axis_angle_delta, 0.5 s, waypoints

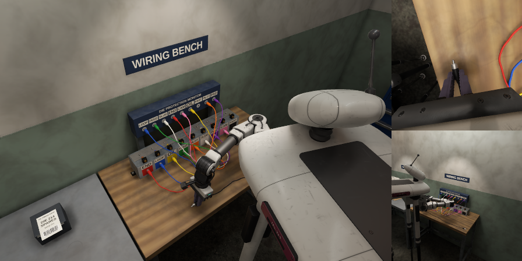R 399 274 898, -7 16 -98, 93 36 0, 13. Base. Camera -212 439 1872, 73 -19 -65, -26 -97 -1

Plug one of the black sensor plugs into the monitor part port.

position: 11.3 -2.6 9.1; rotation: -0.02 0.00 -1.00 25.7; gripper: 0.0
base: 0.0 0.0 0.0
